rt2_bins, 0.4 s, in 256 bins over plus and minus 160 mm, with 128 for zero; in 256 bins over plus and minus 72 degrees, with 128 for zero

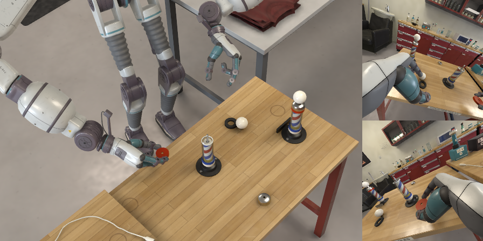R 645 -248 70, 12 86 -50, 99 -10 7, 25, tips 21 26 153, 22 87 154, 9 56 78. L 520 81 144, 43 -64 -64, -83 -56 0, 39, tips 22 -17 154, 21 -98 155, 9 -54 93. Base. Camera 1676 -664 1565, -57 28 -77, 51 86 -6

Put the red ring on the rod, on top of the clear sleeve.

0 135 138 153 128 128 118 233 128 128 128 128 128 128 128 128 128 128 128 128 128 128 128 172 128 128 128 128 128 128 128 128 128 128 128 128
